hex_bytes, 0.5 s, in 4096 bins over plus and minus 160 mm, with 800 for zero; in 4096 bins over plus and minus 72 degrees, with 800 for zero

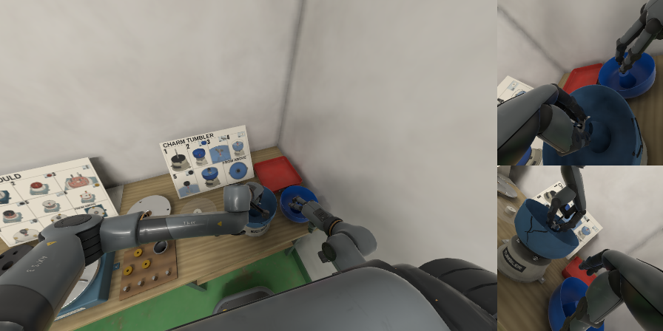R 207 616 279, -7 94 33, -50 -32 81, 96, tips 17 -13 122, 29 106 123, 6 107 125, -13 40 67. L 26 598 327, 0 100 0, -41 0 -91, 14, tips 17 -30 123, 25 -62 124, 6 -60 124, -13 -40 62. Base. Head -14 49. Camera 770, 0 75 66, 100 0 0

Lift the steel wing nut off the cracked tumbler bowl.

8008008008008008000008008008008008008008008008008008008008027FE72C800800800FFF8008008008008008008008008007FF8007D6800800800800800
